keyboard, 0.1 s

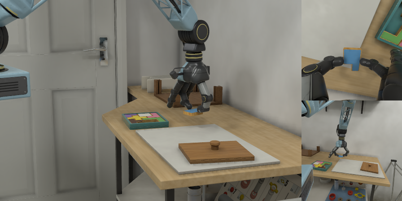R 155 364 1662, 3 100 2, -53 0 85, 42, tips 0 -33 158, 30 114 166, 0 32 160, -30 115 165. Camera 438, 0 19 98, 100 1 0

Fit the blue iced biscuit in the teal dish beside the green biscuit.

> a6 r3 w3 q6 l1 x15
